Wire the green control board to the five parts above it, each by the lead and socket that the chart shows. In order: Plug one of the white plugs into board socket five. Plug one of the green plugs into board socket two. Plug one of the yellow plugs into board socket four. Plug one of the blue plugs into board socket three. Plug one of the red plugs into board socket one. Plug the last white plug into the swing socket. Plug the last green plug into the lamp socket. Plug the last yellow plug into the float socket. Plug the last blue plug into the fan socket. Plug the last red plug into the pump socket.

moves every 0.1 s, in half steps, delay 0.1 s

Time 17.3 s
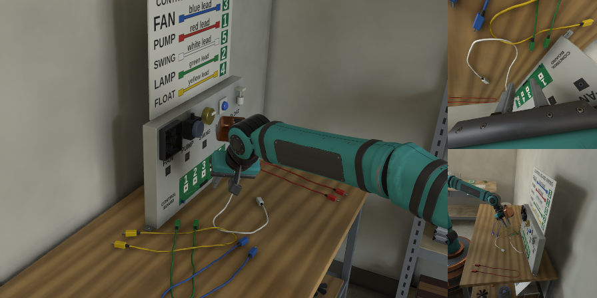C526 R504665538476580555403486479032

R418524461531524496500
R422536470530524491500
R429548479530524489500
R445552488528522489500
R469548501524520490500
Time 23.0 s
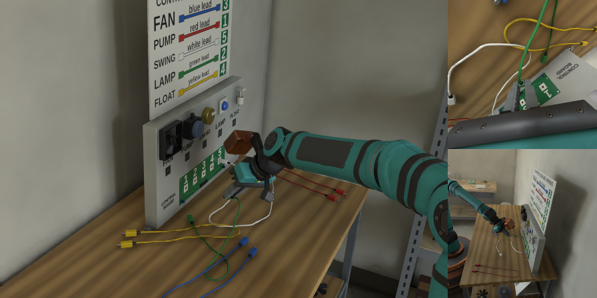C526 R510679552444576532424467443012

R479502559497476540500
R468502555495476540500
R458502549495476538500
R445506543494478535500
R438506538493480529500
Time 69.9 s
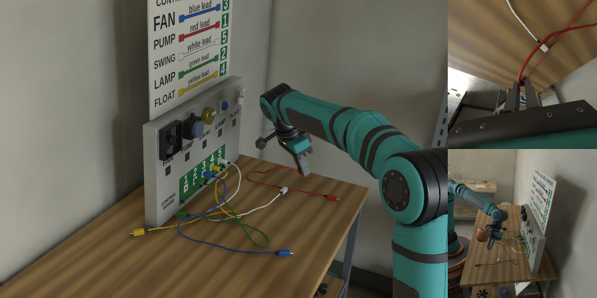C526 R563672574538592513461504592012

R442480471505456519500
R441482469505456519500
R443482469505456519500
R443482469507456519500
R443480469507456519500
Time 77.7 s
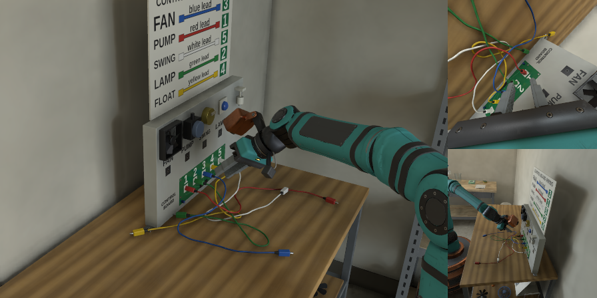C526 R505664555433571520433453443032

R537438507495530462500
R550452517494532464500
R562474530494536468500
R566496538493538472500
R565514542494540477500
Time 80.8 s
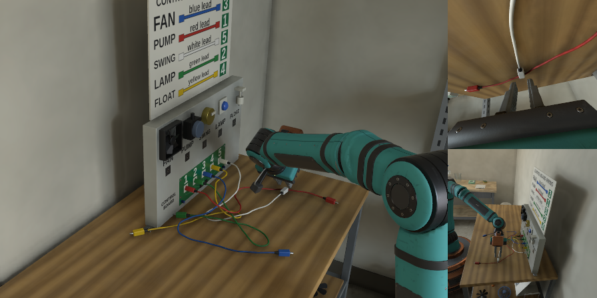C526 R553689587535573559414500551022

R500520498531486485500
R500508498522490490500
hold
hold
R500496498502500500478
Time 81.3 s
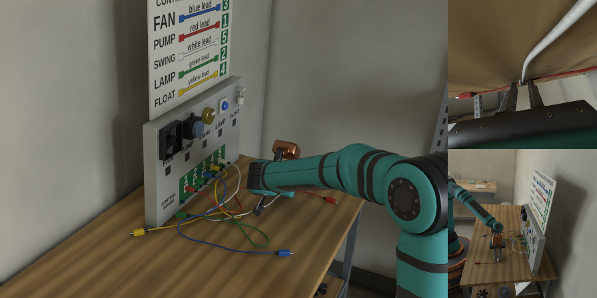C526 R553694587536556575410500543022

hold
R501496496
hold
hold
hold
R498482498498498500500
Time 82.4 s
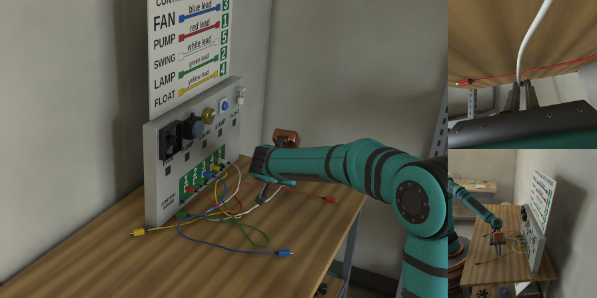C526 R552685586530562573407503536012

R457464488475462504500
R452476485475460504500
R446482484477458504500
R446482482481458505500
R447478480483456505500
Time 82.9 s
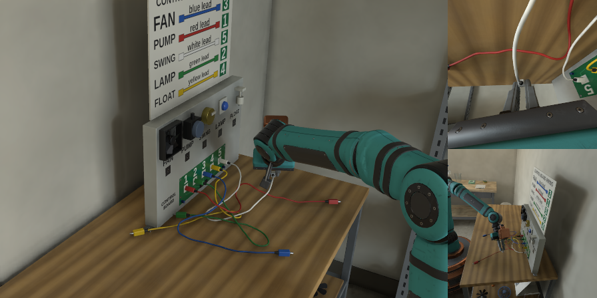C526 R542679584508575565400504507012

R449474480487454504500
R453468479491454504500
R455466480493454505500
R459462478497454506500
R461458481499452508500
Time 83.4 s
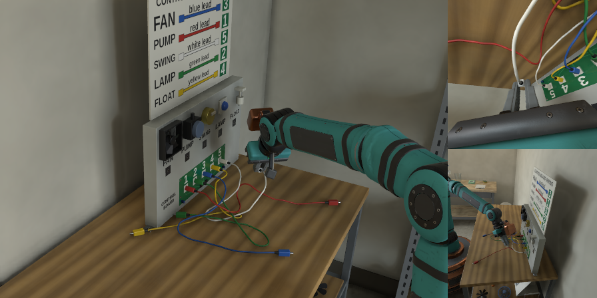C526 R531673580485580557404501473012

R461458481503452509500
R461456481506452511500
R458458484508454512500
R455460488512456512500
R450464495514458515500
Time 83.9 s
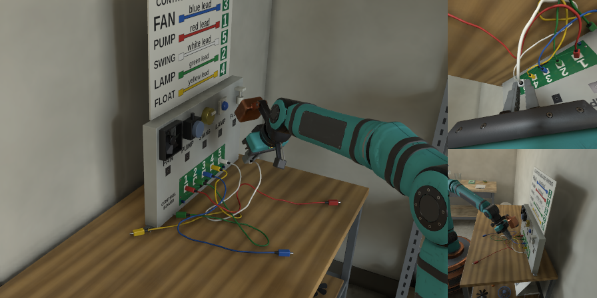C526 R522664577460577550419496441012

R447470499516458515500
R447474502517458517500
R444480506519460520500
R436484515519464520500
R431488522517470517500
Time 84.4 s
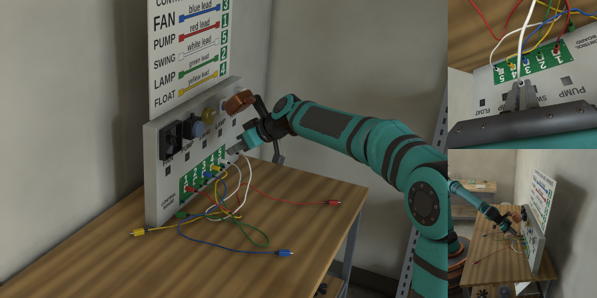C526 R510659578437565543442497419012

R437492521514476515500
R455494514510484510500
R477494506507492507500
hold
hold
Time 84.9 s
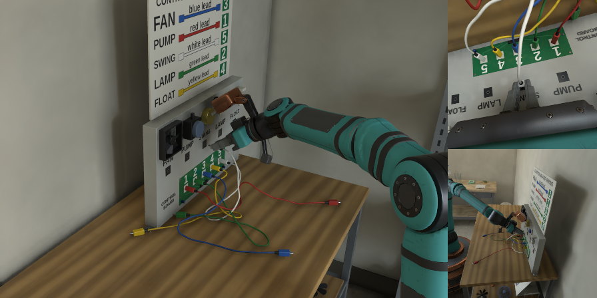C526 R500658582426555539454500411012

hold
R492496501500498500500
R485496503
R481496507
R483498505
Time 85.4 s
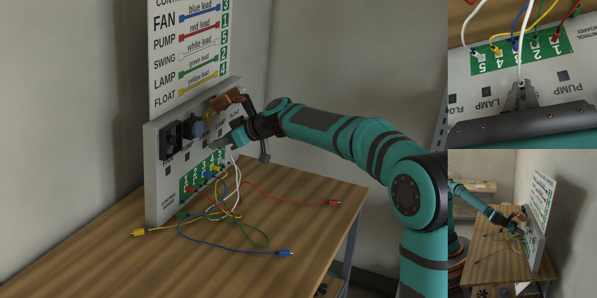C526 R498658583426555538454500411012

R483498505
R481498505
R479500506502498502500
R476500508
hold
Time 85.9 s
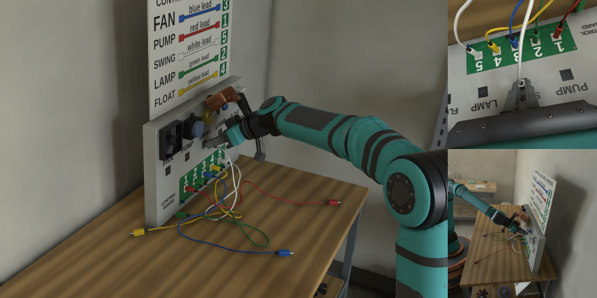C526 R495658585426555538455500411012

R483500503
hold
hold
R494498499500500500500
R503496494
R505496495500500498500
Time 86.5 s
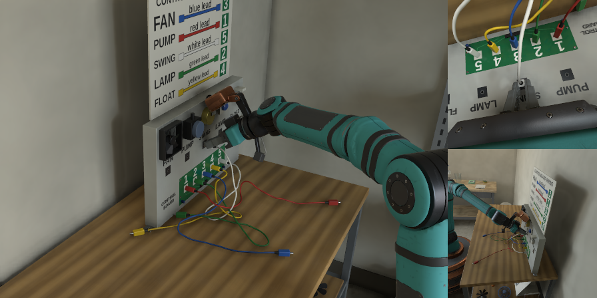C526 R495658585426555538455500411012

hold
hold
hold
R501496494498500500510
hold
hold
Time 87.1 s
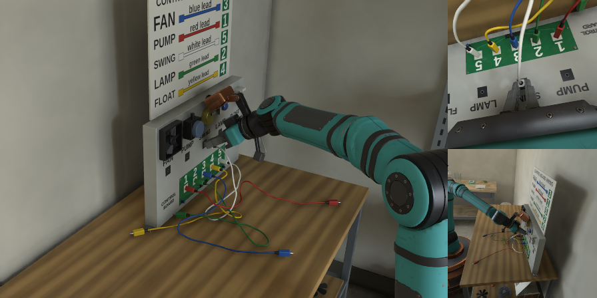C526 R495658585426556538454500411017

hold
R503496494500498500510
R514488490
R528480479
R544476459501498496500
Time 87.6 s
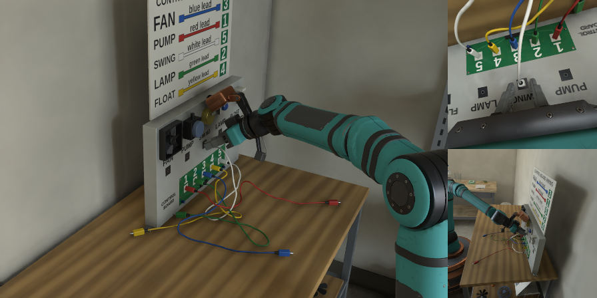C526 R496658584426556537455500411032

R550480436499496492500
R538498411498494487500
R517518393496494487500
R490538386496490487500
R474550387497486491500
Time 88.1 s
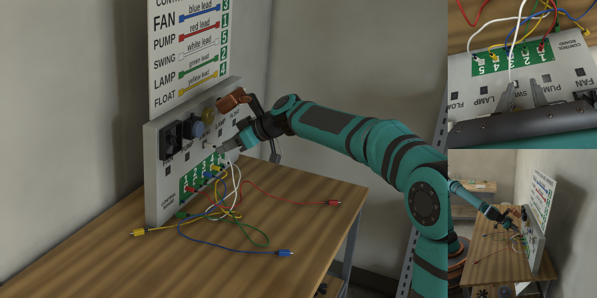C526 R504656570428560534458501409032

R462560394498484498500
R459564399501484504500
R459566413500484510500
R462566428502486513500
R469560456500488512500
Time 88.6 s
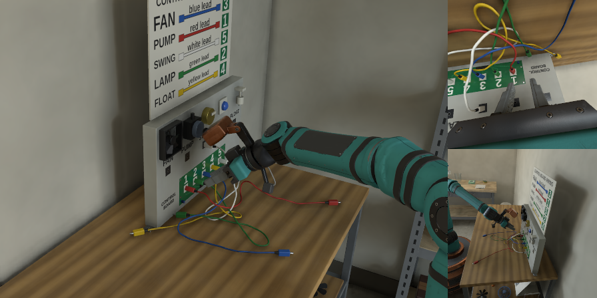C526 R496669548425561527468502405032

R480548478500490510500
R491528492
hold
hold
R500496498
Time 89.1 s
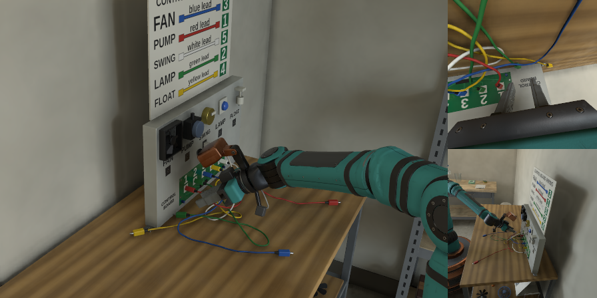C526 R492679542420556522474500404032

hold
R496502499500500500496
R479518506
R458538517500498500500
R443550524500496500500
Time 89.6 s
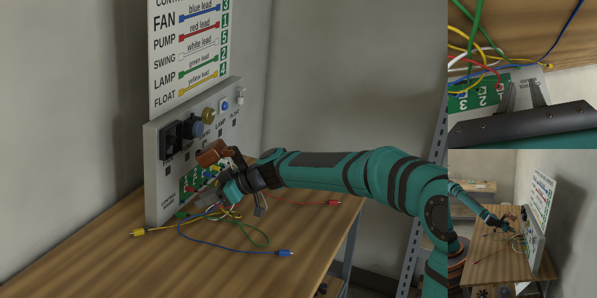C526 R490680543420556522474500404028

R440552526
R454546520502496502500
R465542512502494502500
R483532505
R492520501
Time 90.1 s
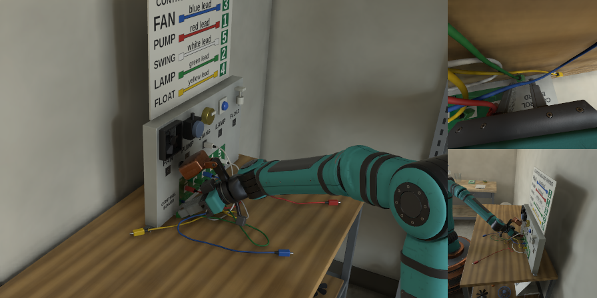C526 R479692548419555519477500403028

hold
R500502498
hold
R500498498500500500472
hold
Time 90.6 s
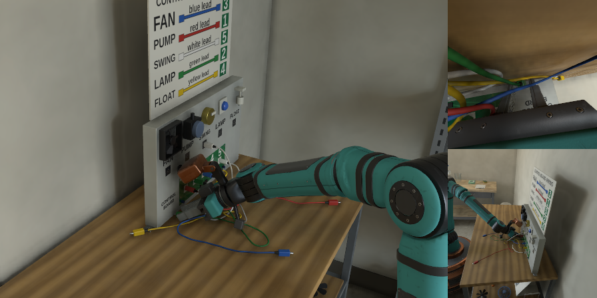C526 R479694548419555519478500402028

hold
hold
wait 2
R509488496
R516476491
R527458487501502504500
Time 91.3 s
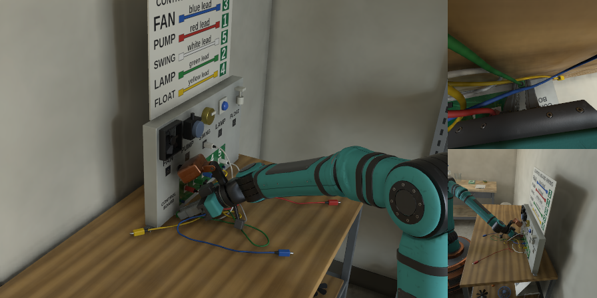C526 R479694548419555518478500402012

R533444484503504509500
R537424484505508519500
R539410489507510530500
R542396495509510538500
R544390504511510539500
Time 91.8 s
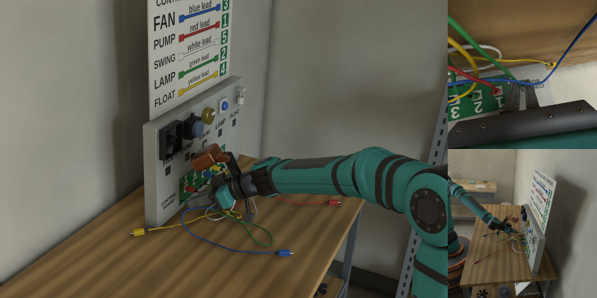C526 R486681546415547523474500403012

R555396520508510524500
R564406538503508505500
R570426562497508485500
R571444578494508475500
R569458592493510470500
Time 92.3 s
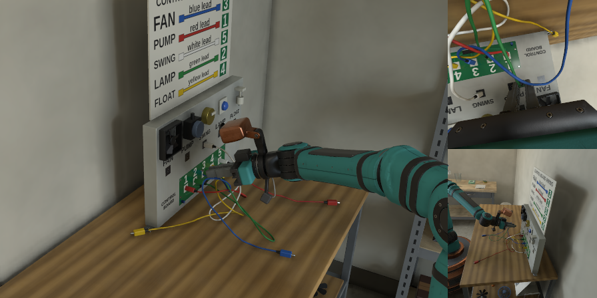C526 R498660551411534530468500405012

R567468602493512470500
R562476607493512470500
R560482608493512470500
R553486611493514472500
R544490614494514477500
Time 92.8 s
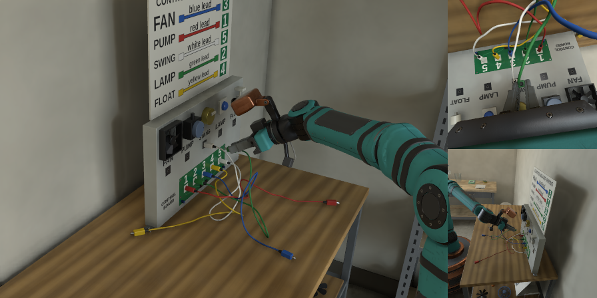C526 R513654573423555534461502408012

R522498616496512489500
R502506614499508504500
R475516593502504513500
R458522565503502515500
R455520536504500513500
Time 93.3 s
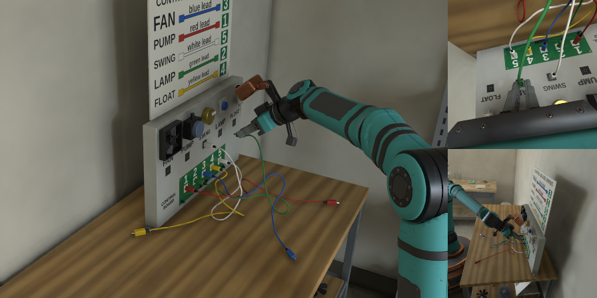C526 R517654598430561537454501411012

R464514520503500509500
R480506509
R491500503502500502500
R498498498
hold
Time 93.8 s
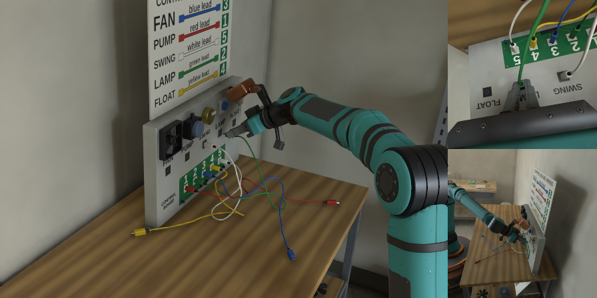C526 R510658604426556538454500411012

hold
R496498499
R489500502
R485500505
R485498505500500502500
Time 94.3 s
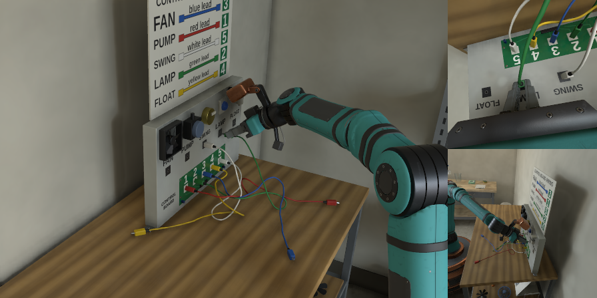C526 R509658604426555538454500411012

R485496505
R482498507
R478500508502500502500
R476502510
R478502508
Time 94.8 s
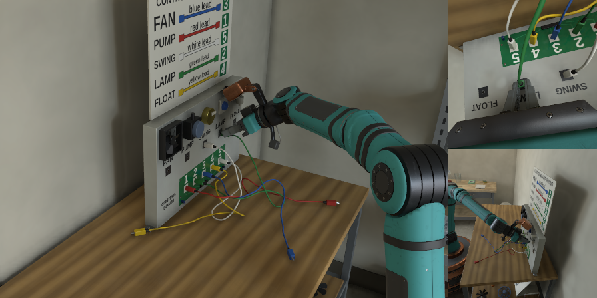C526 R507658606425555538455499411012

hold
hold
hold
R496500499500500500500
R505498495500500498500
hold
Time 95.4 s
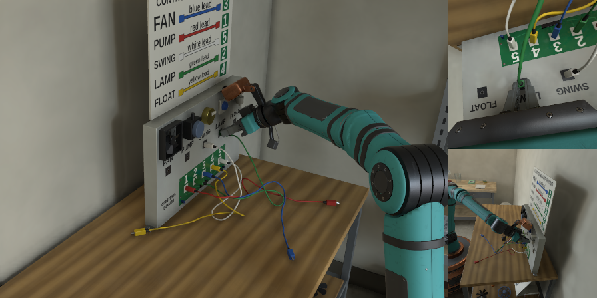C526 R506658606425555538455500411012

hold
hold
R503498494498500500510
hold
hold
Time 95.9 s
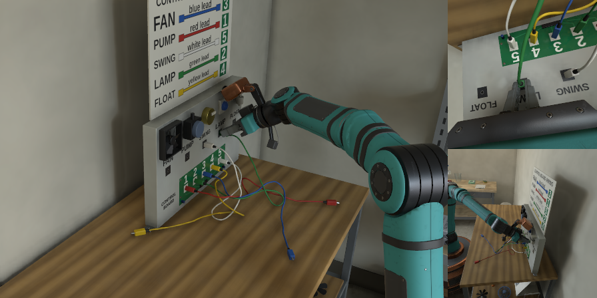C526 R506658606426555538454500411020

hold
R501496496500500498510
R512488490
R526480478501498496500
R542470457498496489500
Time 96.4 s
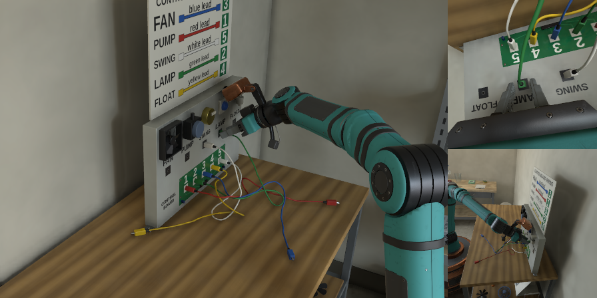C526 R507658606426556538454500411032

R549466434495496481500
R540466406495494473500
R523472382496492467500
R504480367496490465500
R491488362495490462500
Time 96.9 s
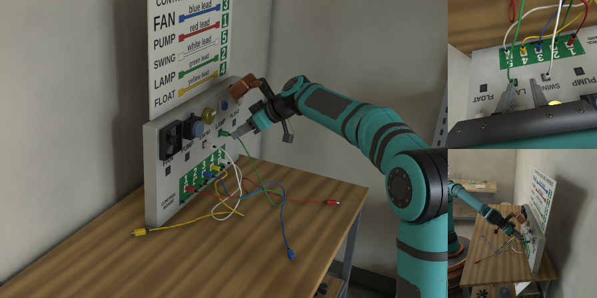C526 R515652590433567533458503409032

R482492365497490463500
R476494365497490463500
R472494365501490464500
R472494365501488462500
R472496365503486462500
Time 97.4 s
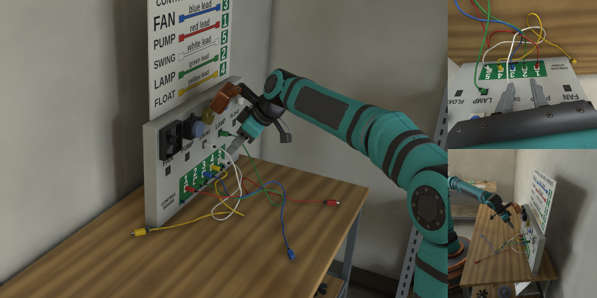C526 R511651561452584527467512406032

R471494367505482462500
R469494368508480467500
R469492368510476469500
R469494368511472474500
R465494370510468477500
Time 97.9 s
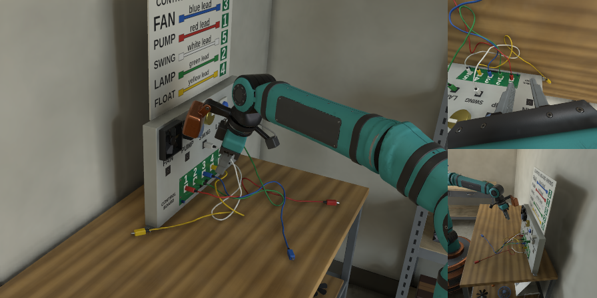C526 R503650533473592527484523404032

R456498372507464483500
R445504378502460488500
R427520397498460489500
R412536425492462488500
R403552474487466481500
